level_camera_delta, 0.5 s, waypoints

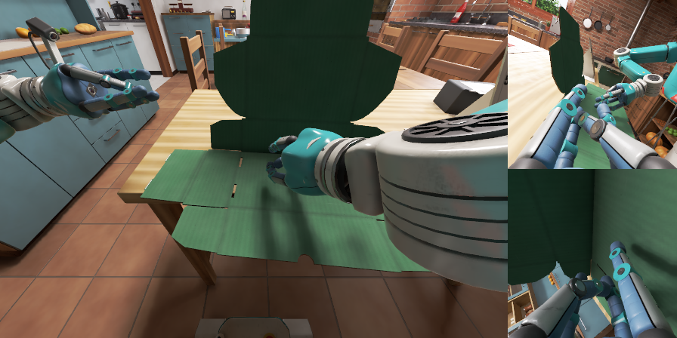R 50 185 229, -28 53 80, -70 46 -55, 0, tips 0 18 110, 37 0 133, 0 23 129, -18 0 131. L -191 86 295, 99 -12 7, -8 -92 -39, 0, tips 0 -18 114, 18 0 131, 0 -25 132, -18 0 131. Base. Head 0 43. Camera 1012, 0 68 73, 100 0 0

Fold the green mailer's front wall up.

R509486504470526512500t500502500i483500499m500498501r500500500 L483538391537486488500t500494495i500500500m500505499r500500500 B500500500 E500500
